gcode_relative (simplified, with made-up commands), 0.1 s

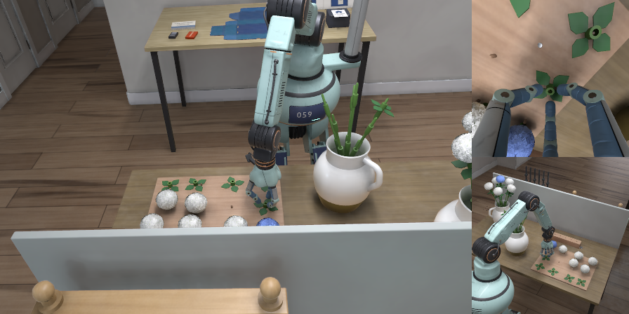R 429 -236 33, 0 0 -100, 10 100 0, 27, tips 0 -22 146, 18 10 146, -18 10 146. Base. Camera 1308 -394 930, -78 6 -63, 13 99 -6

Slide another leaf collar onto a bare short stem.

G91 G1 X0.3 Y0.0 Z-4.3 A0.0 B0.0 C0.0 S21.7
M100 (thumb) 0.0 1.6 -1.6
M100 (index) -5.2 -3.1 -2.6
M100 (middle) 6.0 -3.1 -2.5
